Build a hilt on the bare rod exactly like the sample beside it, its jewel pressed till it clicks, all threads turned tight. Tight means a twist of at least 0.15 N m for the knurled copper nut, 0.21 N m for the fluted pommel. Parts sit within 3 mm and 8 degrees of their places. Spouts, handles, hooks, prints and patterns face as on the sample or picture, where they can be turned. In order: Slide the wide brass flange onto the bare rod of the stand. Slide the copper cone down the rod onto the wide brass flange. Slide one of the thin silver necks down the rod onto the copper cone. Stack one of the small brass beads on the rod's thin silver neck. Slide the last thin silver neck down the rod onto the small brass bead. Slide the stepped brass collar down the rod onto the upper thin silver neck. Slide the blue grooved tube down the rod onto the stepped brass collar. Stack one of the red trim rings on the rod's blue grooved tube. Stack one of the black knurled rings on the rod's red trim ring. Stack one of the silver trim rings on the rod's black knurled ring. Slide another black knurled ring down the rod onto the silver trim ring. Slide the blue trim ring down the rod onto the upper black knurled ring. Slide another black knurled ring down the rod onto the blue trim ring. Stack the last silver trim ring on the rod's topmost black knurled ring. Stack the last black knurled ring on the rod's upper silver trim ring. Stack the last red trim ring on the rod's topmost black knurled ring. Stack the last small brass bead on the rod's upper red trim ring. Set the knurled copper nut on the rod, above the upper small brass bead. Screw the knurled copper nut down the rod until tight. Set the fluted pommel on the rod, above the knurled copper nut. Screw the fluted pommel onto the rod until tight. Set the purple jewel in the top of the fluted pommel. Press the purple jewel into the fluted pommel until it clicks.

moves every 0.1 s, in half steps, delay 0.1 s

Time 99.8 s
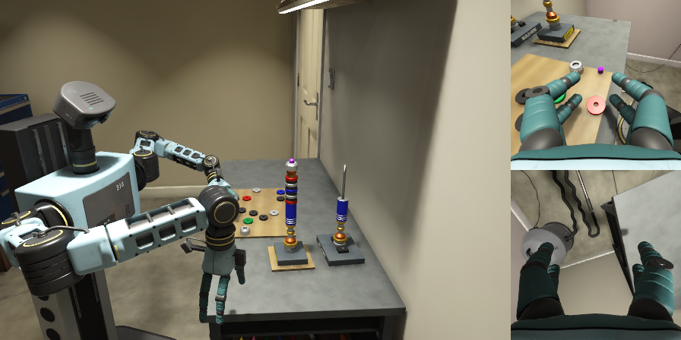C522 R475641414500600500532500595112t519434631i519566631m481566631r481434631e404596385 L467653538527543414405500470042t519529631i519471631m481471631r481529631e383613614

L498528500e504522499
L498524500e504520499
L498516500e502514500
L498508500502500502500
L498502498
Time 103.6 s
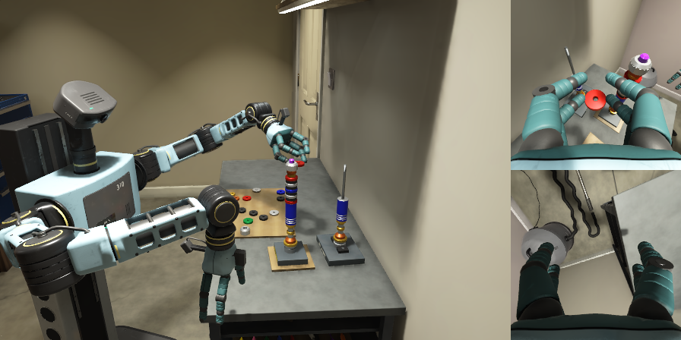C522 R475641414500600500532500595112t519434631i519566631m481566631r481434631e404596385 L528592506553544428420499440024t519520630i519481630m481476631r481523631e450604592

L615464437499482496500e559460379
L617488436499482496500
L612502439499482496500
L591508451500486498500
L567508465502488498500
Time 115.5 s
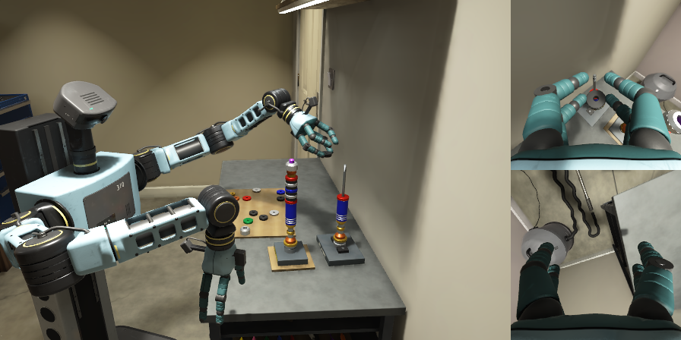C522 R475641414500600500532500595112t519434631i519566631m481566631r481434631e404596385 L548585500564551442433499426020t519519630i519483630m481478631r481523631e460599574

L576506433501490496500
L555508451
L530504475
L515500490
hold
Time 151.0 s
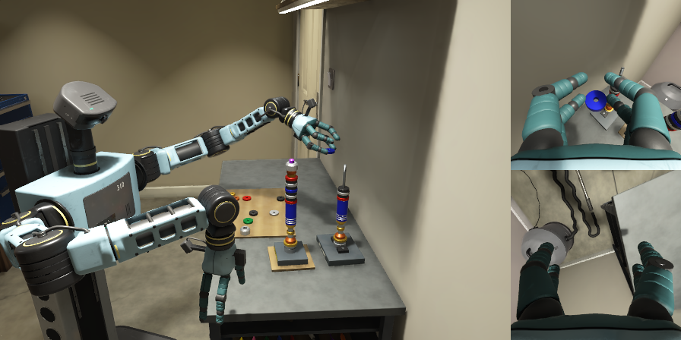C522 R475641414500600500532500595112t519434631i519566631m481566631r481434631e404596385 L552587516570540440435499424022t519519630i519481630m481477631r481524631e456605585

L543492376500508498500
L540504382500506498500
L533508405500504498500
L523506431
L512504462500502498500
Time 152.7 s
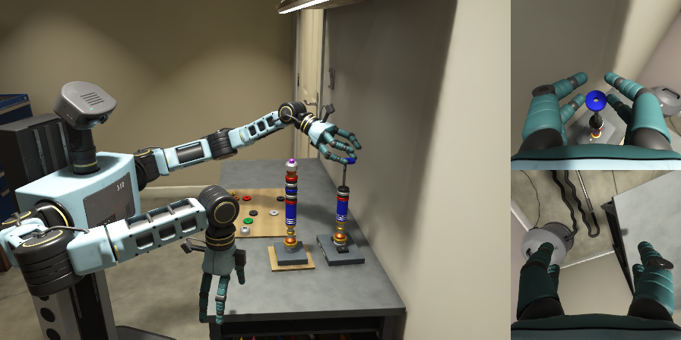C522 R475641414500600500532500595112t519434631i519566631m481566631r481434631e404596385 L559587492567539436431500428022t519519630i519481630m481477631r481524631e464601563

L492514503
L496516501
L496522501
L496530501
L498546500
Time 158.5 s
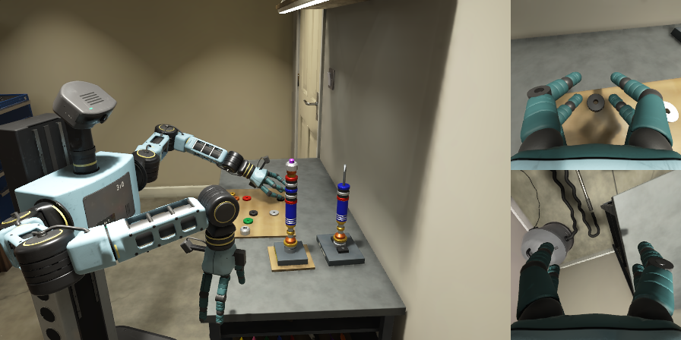C522 R475641414500600500532500595112t519434631i519566631m481566631r481434631e404596385 L519655582586550487485500401037t519527631i519474631m481473631r481527631e402608616

L498518498
Lm500499500
hold
Li500499500
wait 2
L498502498t500488500i500512500m500512500r500488500
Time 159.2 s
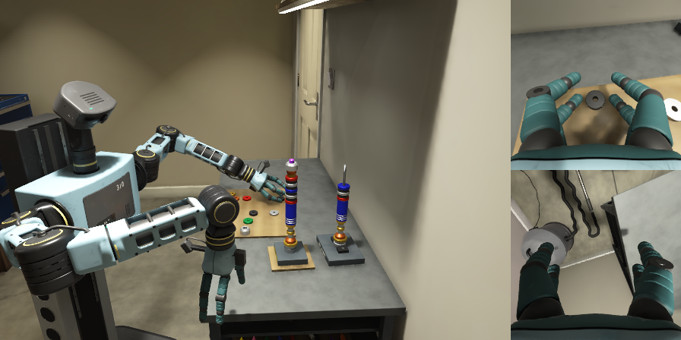C522 R475641414500600500532500595112t519434631i519566631m481566631r481434631e404596385 L519658582586550487485500401041t519528631i519472631m481472631r481529631e403609616

L498504500
L498504500t500489500i500512500m500512500r500488500
Lt500500499i500502499m500503499r500497499
L500502500500500502500t500502499i500500499m500504498r500495498
Lt500502499
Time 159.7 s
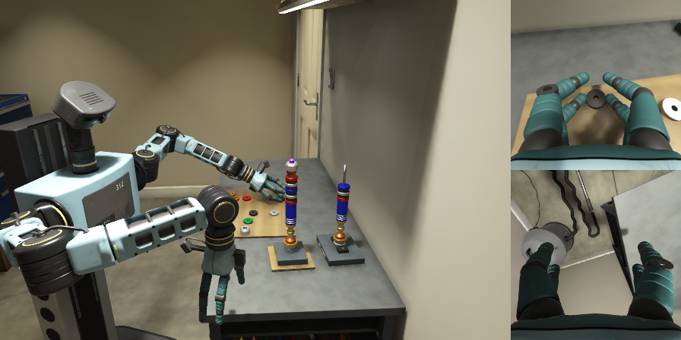C522 R474641414500600500532500595112t519434631i519566631m481566631r481434631e404596385 L519659582586550487485500401019t519518631i519483631m481478632r481523632e403609616

L498502500i500500499
hold
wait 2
L498486500
L500468498
L509438480500502500500
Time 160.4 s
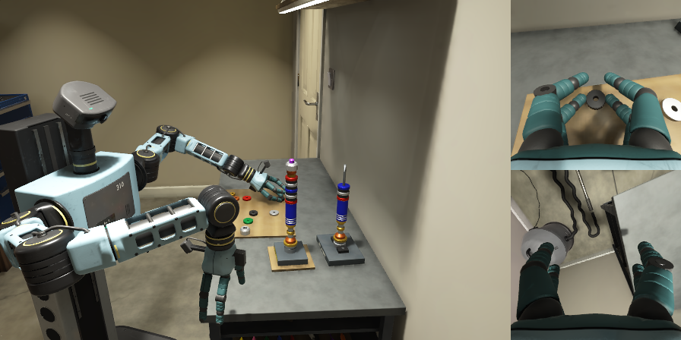C522 R475641414500600500532500595112t519434631i519566631m481566631r481434631e404596385 L520658582585551487485500401020t519519630i519483630m481478631r481522631e404609616

L518416459500506500500
L528404433500512498500
L533402418500514498500
L538402411500516498500
L540402406500516500500
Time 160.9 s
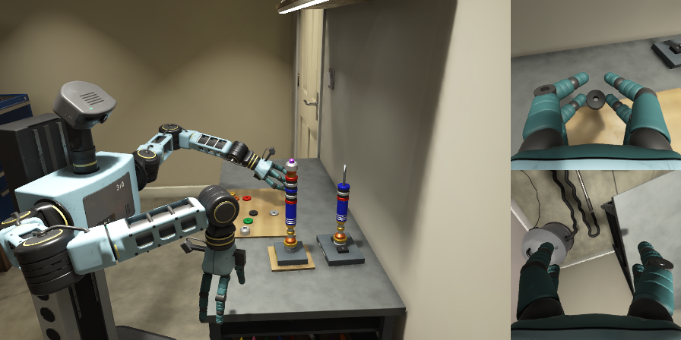C522 R475641414500600500532500595112t519434631i519566631m481566631r481434631e404596385 L525641571584550482479500402020t519519630i519483630m481478631r481522631e408607615

L540404406500518500500
L540404406500518498500
L540404406500518498500
L540404406500516498500
L540402406500516498500e600506443
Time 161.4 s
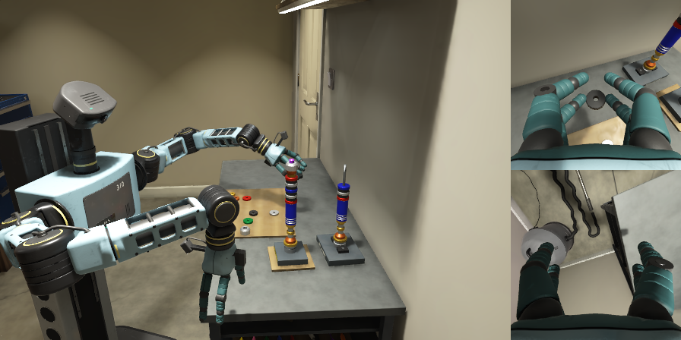C522 R475641414500600500532500595112t519434631i519566631m481566631r481434631e404596385 L534621552581551471467500406020t519519630i519483630m481478631r481522631e425611611

Re502496502 L542402406500516498500e599496435
L540404406500516498500
L539404404500516498500
L539404404500516498500
L539404404500516498500
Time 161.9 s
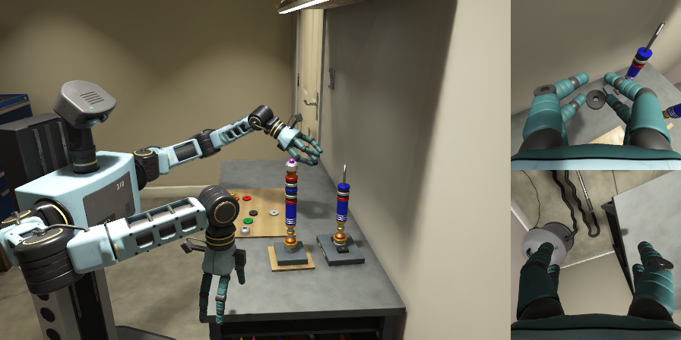C522 R475641414500600500532500595112t519434631i519566631m481566631r481434631e404595385 L543601532577551462456500410020t519519630i519483630m481478631r481522631e446611597

L543412402500516498500
L544424396500516498500
L549446389500516498500
L552466382500516498500
L552488382500516498500
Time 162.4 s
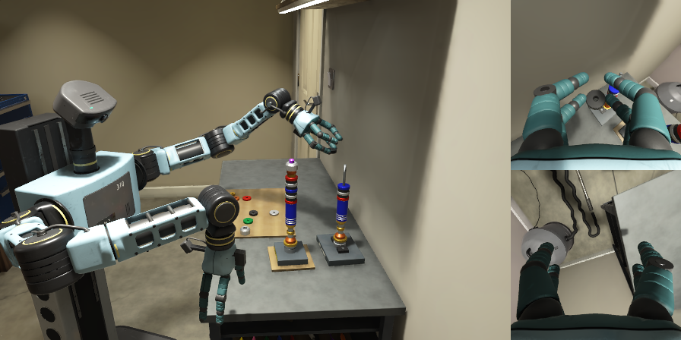C522 R475641414500600500532500595112t519434631i519566631m481566631r481434631e404595385 L553586510572551452445499417020t519519630i519483630m481478631r481522631e461602575

L550500386499514496500
L540508408499510496500
L528508435499506496500
L517506465
hold
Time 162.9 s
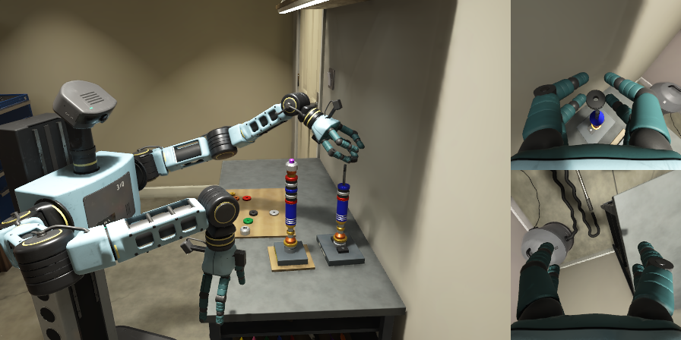C522 R475641413500600500532500595112t519434631i519566631m481566631r481434631e404595385 L562586490567551446437500422020t519519630i519483630m481478631r481522631e465596551

hold
L498500502500500500500
hold
hold
hold
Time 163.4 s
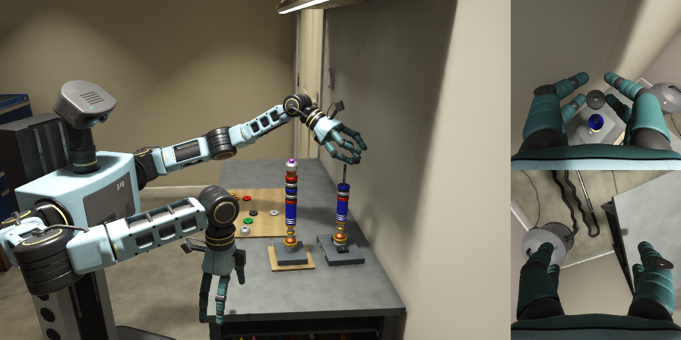C522 R475641413500600500532500595112t519434631i519566631m481566631r481434631e404595385 L563586489567550446437500422020t519519630i519483630m481478631r481522631e465595548

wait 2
L489500508
L478500516498500498500
L473504521
L471506521
L478508516
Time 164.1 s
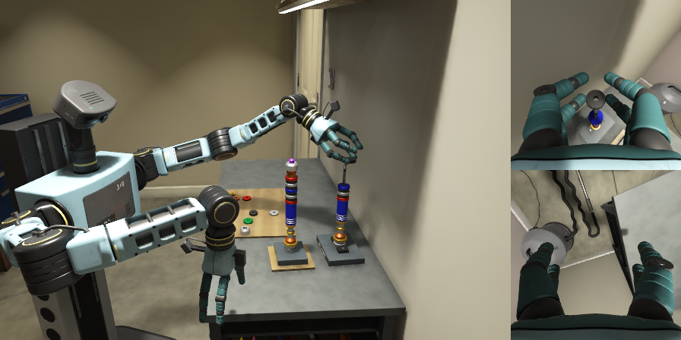C522 R475641414500600500532500595112t519434631i519566631m481566631r481434631e404595385 L560587491568549446438500422020t519519630i519483630m481478631r481522631e465597553

L485510508
L490512504
L494516501
L496520501
L496526501
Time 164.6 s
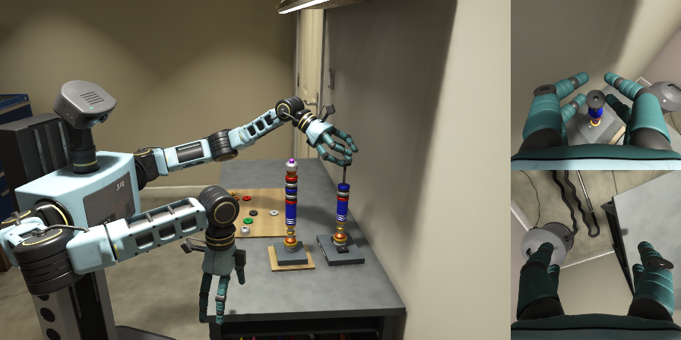C522 R475641414500600500532500595112t519434631i519566631m481566631r481434631e404595385 L558589493568549445437500422020t519519630i519483630m481478631r481522631e465601559

L498540500
L498552498
L498560500
L498560500
L498548500
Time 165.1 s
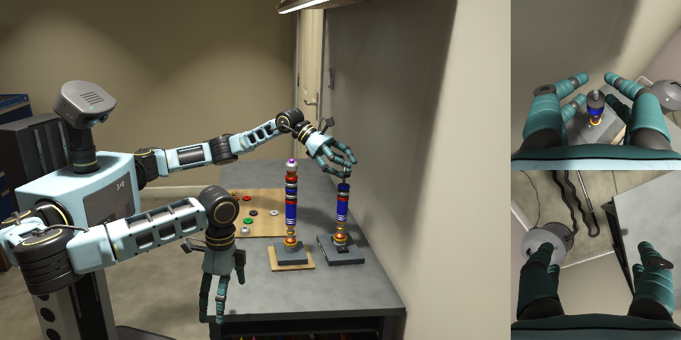C522 R475641414500600500532500595112t519434631i519566631m481566631r481434631e404595385 L558599493568549445437500422020t519519630i519483630m481478631r481522631e465606562

L498532500
hold
hold
L498502500
hold
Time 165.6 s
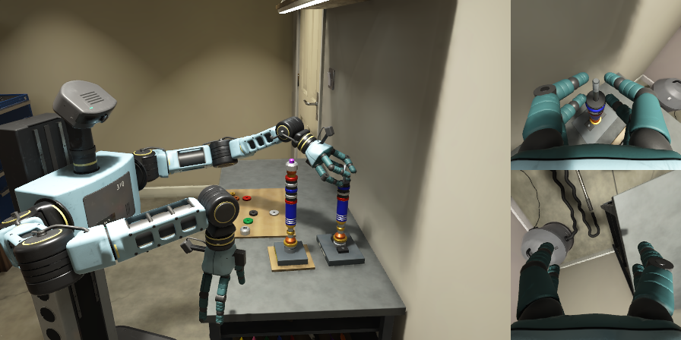C522 R475641414500600500532500595112t519434631i519566631m481566631r481434631e404595385 L558605492568549445437500422020t519519630i519483630m481478631r481522631e465609565

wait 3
Lr500496499
Lt500503500i500496500m500501499r500499499
Lt500508501i500491501m500496500r500504500
Lt500510501i500489501m500493500r500506500
Li500491501m500493500r500506500
Li500495501m500496500
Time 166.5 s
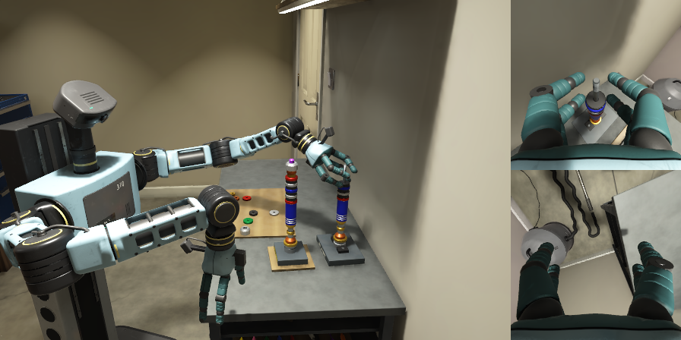C522 R475641414500600500532500595112t519434631i519566631m481566631r481434631e404595385 L558605493568549445437500422033t519525631i519476630m481475631r481525631e465609565

hold
hold
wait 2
L484498511
L466500526
L441506550
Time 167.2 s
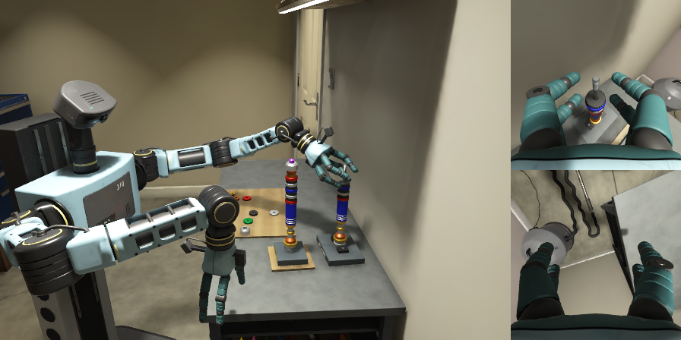C522 R475641413500600500532500595112t519434631i519566631m481566631r481434631e404595385 L557605493568549445437500422042t519529631i519471631m481471631r481529631e465610565

L422516569500498500500
L416540584500494498500
L420562592499490496500
L424578593497488496500
L426586595497486496500
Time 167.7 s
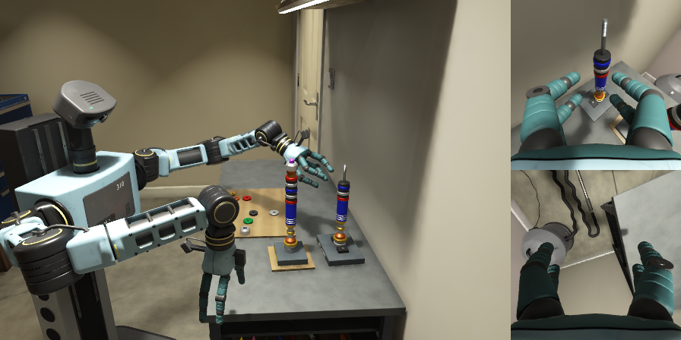C522 R474641414500600500532500595112t519434631i519566631m481566631r481434631e404595385 L542612509571547448441501419042t519529631i519471631m481471631r481529631e456615586

L428588595497486496500
L428588595497486496500
L428588593497486496500
L428588593497486496500
L430588592497486496500
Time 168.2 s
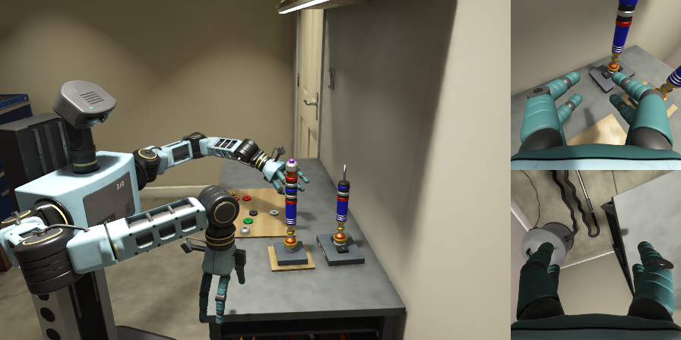C522 R475641414500600500532500595112t519434631i519566631m481566631r481434631e404595385 L528630529578543456450501413042t519529631i519471631m481471631r481529631e434615606

L430588592497486496500e397460537
L430586590498486498500e401472528
L433582586498486498500
L444566570498490498500
L457548549500492498500e447510509
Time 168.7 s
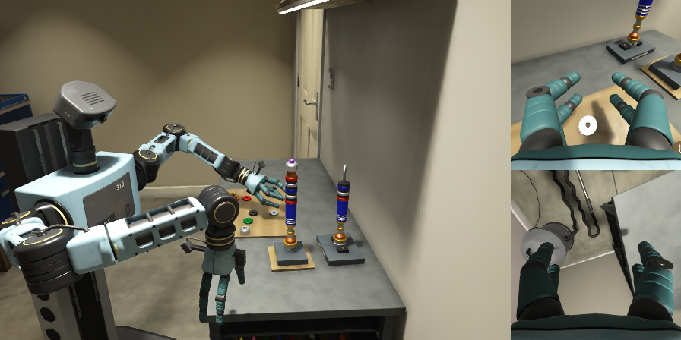C522 R475641414500600500532500595112t519434631i519566631m481566631r481434631e404595385 L514647548584540463460500408042t519529631i519471631m481471631r481529631e411608615

L476528528e470510505
L488514512500498500500e486510502
hold
hold
hold
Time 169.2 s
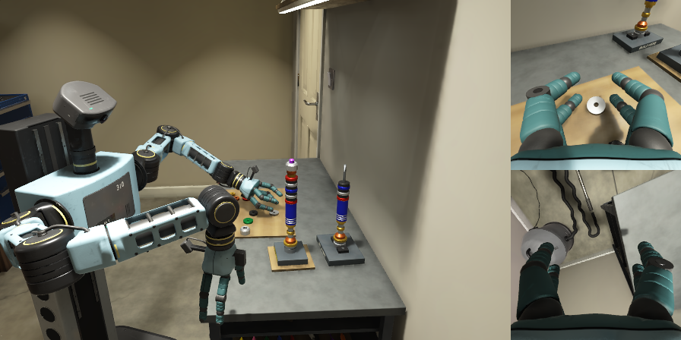C522 R475641414500600500532500595112t519434631i519566631m481566631r481434631e404596385 L510653553585539465462500407042t519529631i519471631m481471631r481529631e404609616

hold
L498510498
L500524498
L500530498
L499528496
L497518496
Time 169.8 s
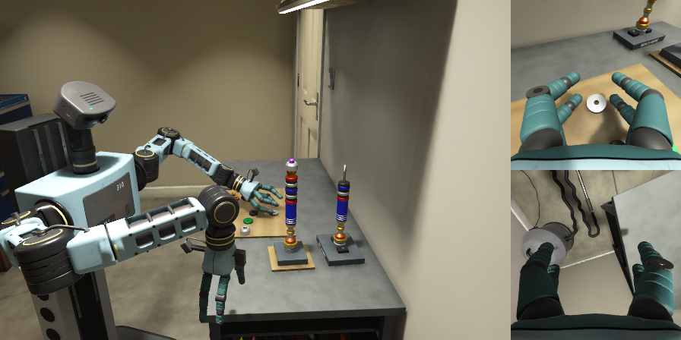C522 R475641414500600500532500595112t519434631i519566631m481566631r481434631e404596385 L511656553585539465462500407042t519529631i519471631m481471631r481529631e404612616

hold
hold
hold
hold
L498504500500498500500t500494500i500506500m500506500r500494500
L498508498t500488500i500512500m500512500r500488500
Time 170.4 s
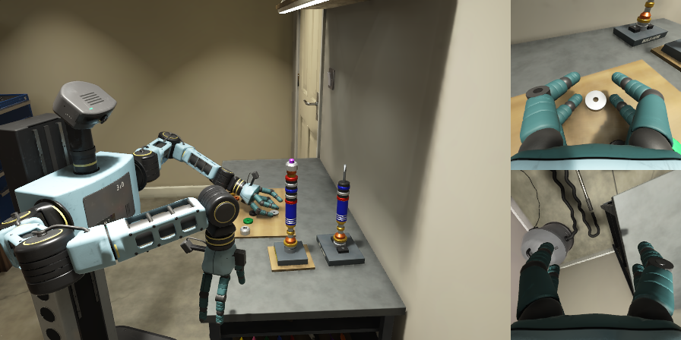C522 R475641414500600500532500595112t519434631i519566631m481566631r481434631e404596385 L511658553585539465462500407042t519529631i519471631m481471631r481529631e404616616

Lt500488500i500512500m500512500r500488500
Lt500500499i500502500m500501500r500499500
L500504500t500502499i500501498m500504498r500496498
hold
Li500501499
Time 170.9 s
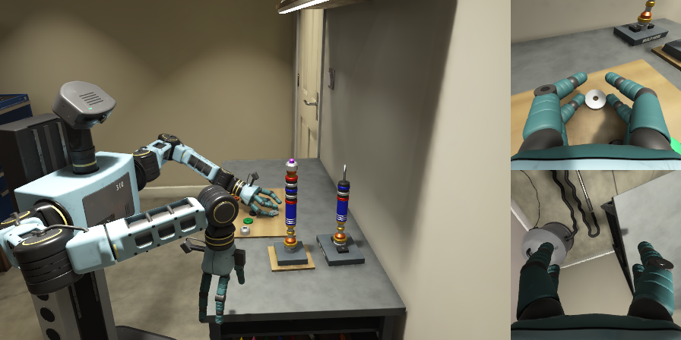C522 R474641414500600500532500595112t519434631i519566631m481566631r481434631e404596385 L510659553586539466463500407025t519521630i519480631m481476632r481524631e404618616

hold
hold
L498488500
L500470498
L510438486500504500500
L520412472500506500500e526482498
